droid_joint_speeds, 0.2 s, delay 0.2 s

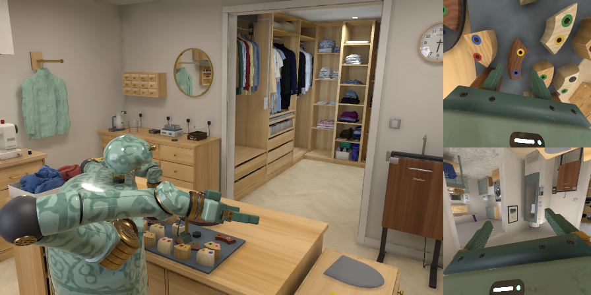R joints 53 140 -21 143 83 -22 56, 401 -354 1296, 96 6 -29, -12 97 -21, 110. L joints 97 125 -95 133 -125 102 -72, 206 503 954, 0 0 -100, -75 -66 0, 57. Torso joints 311. Base. Camera 151 -1141 1671, 23 95 -23, 97 -23 1

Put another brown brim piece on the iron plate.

[0.02, 0.01, -0.02, 0.00, 0.02, 0.02, -0.03, 0.00, 0.01, -0.13, -0.47, -0.12, -0.10, -0.47, 0.23, 0.48, 0.000, 0.000, 0.000, 0.00]
